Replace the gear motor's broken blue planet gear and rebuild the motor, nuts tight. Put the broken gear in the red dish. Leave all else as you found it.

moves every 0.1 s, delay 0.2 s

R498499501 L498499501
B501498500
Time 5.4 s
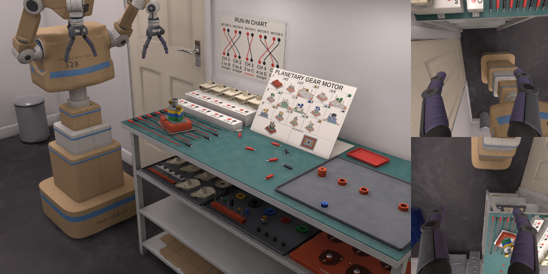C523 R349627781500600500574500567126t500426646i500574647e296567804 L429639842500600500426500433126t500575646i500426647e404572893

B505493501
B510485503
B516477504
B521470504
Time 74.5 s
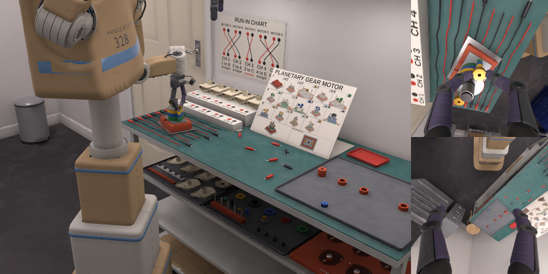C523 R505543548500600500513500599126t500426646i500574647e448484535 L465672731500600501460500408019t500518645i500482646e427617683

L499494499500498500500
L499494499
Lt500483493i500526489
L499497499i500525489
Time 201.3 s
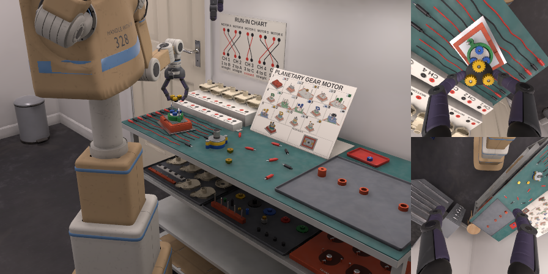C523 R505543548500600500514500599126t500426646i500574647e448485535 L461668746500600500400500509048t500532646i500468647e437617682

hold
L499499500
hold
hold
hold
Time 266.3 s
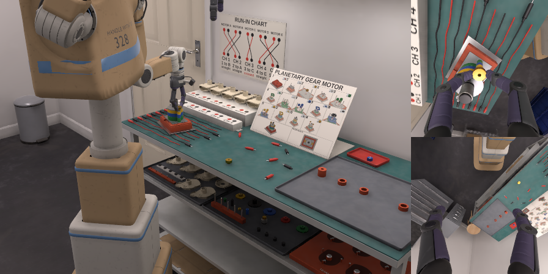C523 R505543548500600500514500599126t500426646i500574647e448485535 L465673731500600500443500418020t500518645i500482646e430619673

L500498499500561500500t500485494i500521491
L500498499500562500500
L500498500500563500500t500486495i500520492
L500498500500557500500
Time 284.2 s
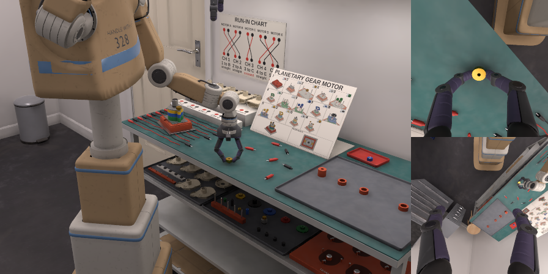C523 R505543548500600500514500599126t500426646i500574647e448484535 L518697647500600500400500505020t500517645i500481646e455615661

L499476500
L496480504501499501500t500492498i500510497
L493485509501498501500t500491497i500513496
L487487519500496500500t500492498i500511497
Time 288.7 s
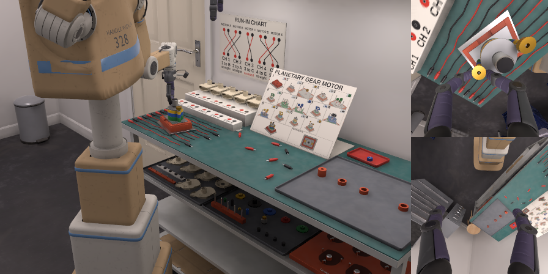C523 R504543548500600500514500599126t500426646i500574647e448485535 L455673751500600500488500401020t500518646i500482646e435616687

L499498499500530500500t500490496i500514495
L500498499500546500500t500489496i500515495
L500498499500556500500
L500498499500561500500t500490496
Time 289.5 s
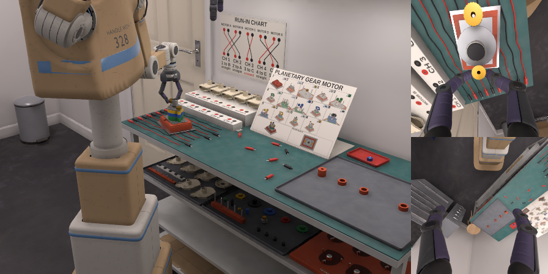C523 R505543548500600500514500599126t500426646i500574647e448485535 L456673752500600500404500473020t500518645i500481646e436616687

L499499498500558500500t500490496i500514495
L499499498500537500500
hold
Lt500489496i500514495
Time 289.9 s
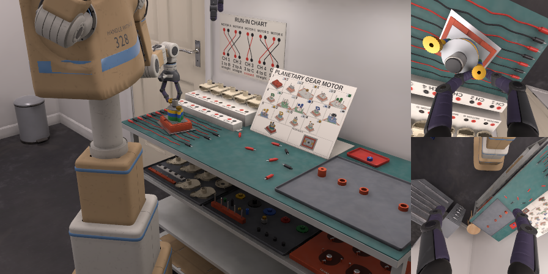C523 R505543548500600500514500599126t500426646i500574647e448485535 L456673752500600501416500554020t500518646i500482646e437615688

Lt500488495i500516494
Lt500489496i500515495
L499498499t500491497i500512496
L499498499500500500500t500492497i500511496
L500498500i500510497
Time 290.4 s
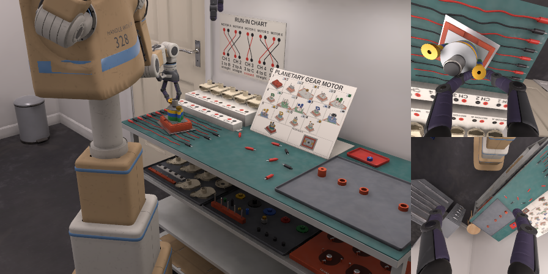C523 R505543548500600500514500599126t500426646i500574647e448485535 L456673752500600500419500558019t500518645i500482646e437615688

Lt500493497i500509497
Lt500496499i500505499
L499498500t500498500i500502500
L500498501t500497499
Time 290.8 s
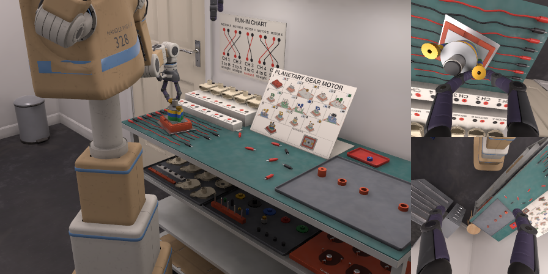C523 R505543548500600500514500599126t500426646i500574647e448485535 L456673752500600500419500558020t500518645i500482646e437615689

hold
Lt500495499i500504499
hold
hold
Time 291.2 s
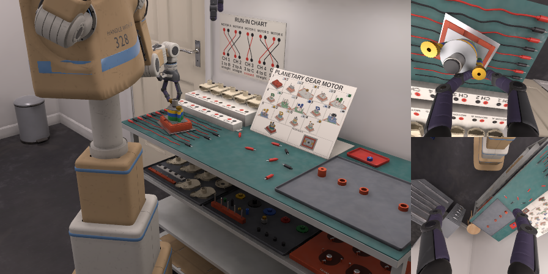C523 R505543548500600500514500599126t500426646i500574647e448485535 L456673752500600500419500558021t500519646i500481647e437615689

hold
hold
hold
Lt500497499
Li500503499
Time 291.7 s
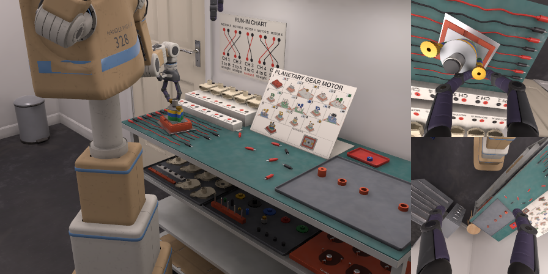C523 R505543548500600500514500599126t500426646i500574647e448485535 L456673752500600500419500558021t500518646i500481647e437615689

Lt500498499i500502499
hold
hold
Lt500495499i500504499
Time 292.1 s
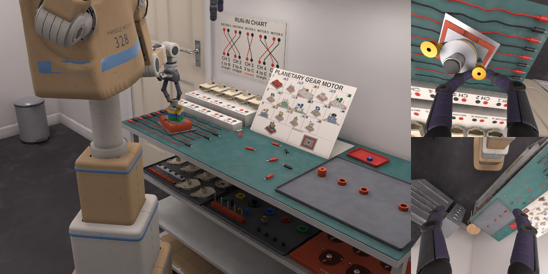C523 R505543548500600500514500599126t500426646i500574647e448485535 L456673752500600500419500558021t500519646i500481647e437615689

hold
hold
hold
Lt500496498
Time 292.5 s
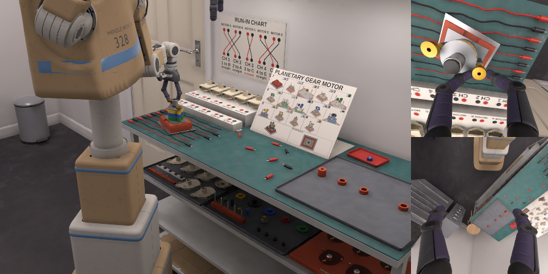C523 R505543548500600500514500599126t500426646i500574647e448485535 L456673752500600500419500558021t500519646i500481647e437615689

hold
hold
hold
hold
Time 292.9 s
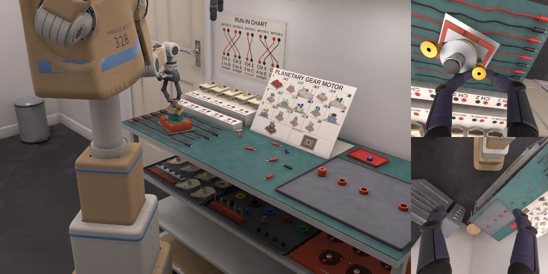C523 R505543548500600500514500599126t500426646i500574647e448485535 L456673752500600500419500558021t500519646i500481647e437615689

hold
hold
L499499499
hold
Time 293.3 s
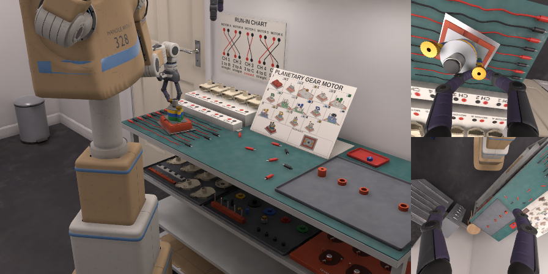C523 R505543548500600500514500599126t500426646i500574647e448485535 L456673752500600500419500558021t500519646i500481647e437615689

L499499499
L499499499
hold
hold
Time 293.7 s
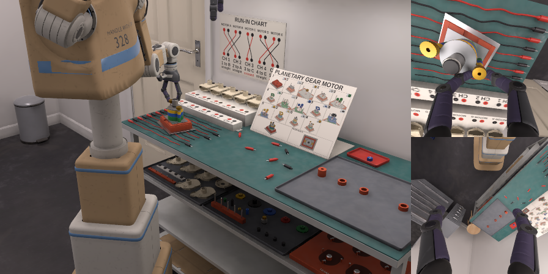C523 R505543548500600500514500599126t500426646i500574647e448485535 L456673752500600500419500558021t500519646i500481647e437615689

hold
hold
hold
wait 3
Lt500497499i500503499
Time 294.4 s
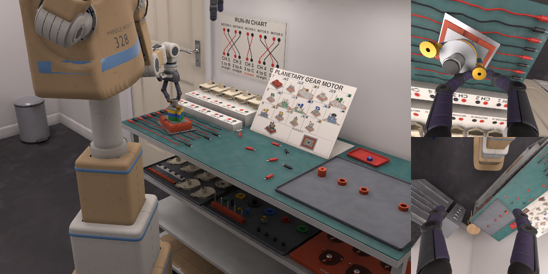C523 R505543548500600500514500599126t500426646i500574647e448485535 L456673752500600500419500558021t500519646i500481646e437615689

Lt500499500i500501500
Lt500501500i500499500
Lt500503500i500497500
Lt500504500i500496500
hold
L499498500
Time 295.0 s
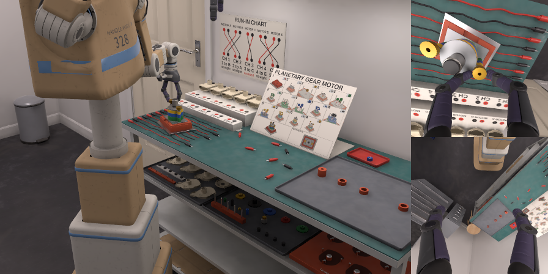C523 R505543548500600500514500599126t500426646i500574647e448485535 L456673752500600500419500558025t500521646i500479647e437615689

hold
hold
L499498499
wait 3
L498498498
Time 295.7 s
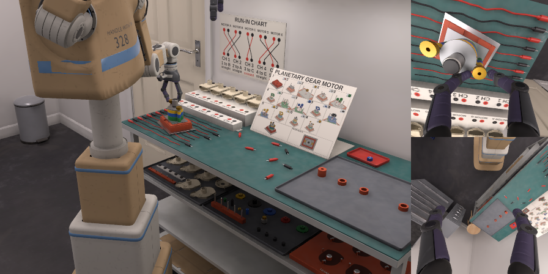C523 R505543548500600500514500599126t500426646i500574647e448485535 L457673752500600500419500558030t500524646i500477647e437615689

L497498497
L497497497
L498497497
hold
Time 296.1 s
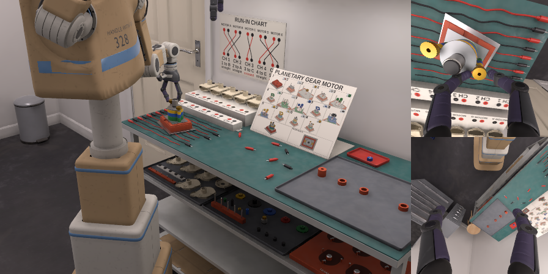C523 R505543548500600500514500599126t500426646i500574647e448485535 L456673752500600500419500558030t500524646i500477647e437615689

hold
L498498499
hold
hold
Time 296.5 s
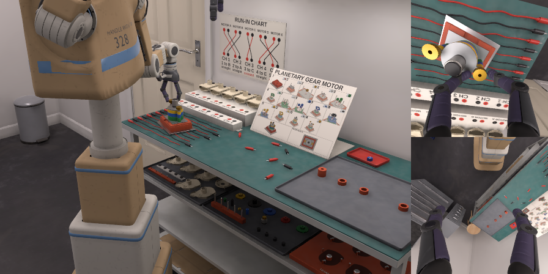C523 R505543548500600500514500599126t500426646i500574647e448485535 L456673752500600500419500558030t500524646i500477647e437615688

hold
L499498499499499500500
L499498499499496500500
L499498499500484500500
L499499499500470500500
L499499499500455500500
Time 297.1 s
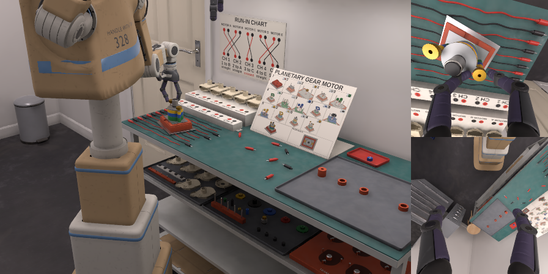C523 R505543548500600500514500599126t500426646i500574647e448485535 L456673751500600499417501556030t500524646i500477647e438615689

L499498499500445500500
L499498499500440500500
L499498499500438500500
L499498499500439500500
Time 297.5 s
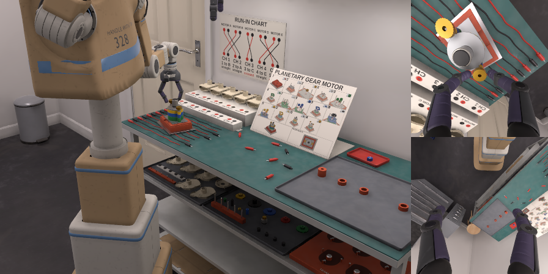C523 R505543548500600500514500599126t500426646i500574647e448485535 L456673751500600499400500500030t500524646i500477647e437615687

L499499499500439500500
L499499499501439500500
L499498499501444500500
L499498499500464500500
